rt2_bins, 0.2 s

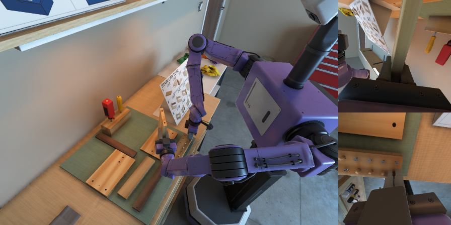R 328 -131 57, 0 -1 -100, -28 -96 0, 6. L 502 -81 170, 10 -99 0, 99 10 1, 20. Base. Camera 577 497 874, -12 -71 -70, -99 8 9

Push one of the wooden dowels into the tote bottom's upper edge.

0 129 128 143 128 128 128 255 128 128 128 128 128 128 251 128 128 128
